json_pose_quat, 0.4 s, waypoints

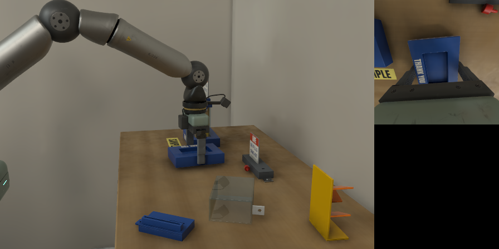R 676 55 26, 0 0 -100, 9 -100 0, 100. Camera 473 -960 371, 17 95 -24, 98 -18 -1
{"arm": {"position": [0.676, 0.055, 0.026], "rotation": [0.001, -0.999, -0.044, 0.000], "gripper": 0.100}}

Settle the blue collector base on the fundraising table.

{"arm": {"position": [0.674, 0.055, 0.021], "rotation": [-0.002, -0.999, -0.039, 0.000], "gripper": 0.090}}
